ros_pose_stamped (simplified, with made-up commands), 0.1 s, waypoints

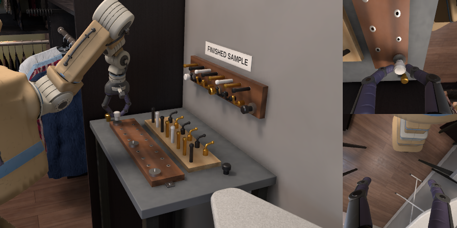R 324 -123 1105, 0 0 -100, 0 100 0, 126, tips 0 -74 146, 0 74 147. L -3 583 926, -17 10 -98, -50 -87 0, 21, tips 0 19 145, 0 -19 146. Base. Camera 919 -323 1423, -55 75 -36, 81 59 1
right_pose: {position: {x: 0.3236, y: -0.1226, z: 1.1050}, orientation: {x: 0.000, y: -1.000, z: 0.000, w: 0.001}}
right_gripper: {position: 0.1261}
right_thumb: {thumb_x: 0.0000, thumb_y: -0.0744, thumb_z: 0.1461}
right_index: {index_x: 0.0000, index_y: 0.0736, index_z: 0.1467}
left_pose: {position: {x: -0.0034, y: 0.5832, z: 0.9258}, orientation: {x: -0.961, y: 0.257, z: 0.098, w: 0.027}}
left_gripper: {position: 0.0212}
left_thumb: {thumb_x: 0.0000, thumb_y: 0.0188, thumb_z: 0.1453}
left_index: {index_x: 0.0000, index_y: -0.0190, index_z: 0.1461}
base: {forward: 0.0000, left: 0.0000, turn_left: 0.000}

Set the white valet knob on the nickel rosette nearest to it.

right_pose: {position: {x: 0.3238, y: -0.1229, z: 1.1050}, orientation: {x: 0.000, y: -1.000, z: -0.001, w: 0.001}}
left_pose: {position: {x: -0.0032, y: 0.5836, z: 0.9232}, orientation: {x: -0.960, y: 0.262, z: 0.096, w: 0.024}}
left_gripper: {position: 0.0067}
left_thumb: {thumb_x: 0.0000, thumb_y: 0.0041, thumb_z: 0.1391}
left_index: {index_x: 0.0000, index_y: 0.0033, index_z: 0.1371}
base: {forward: 0.0000, left: 0.0001, turn_left: -0.001}
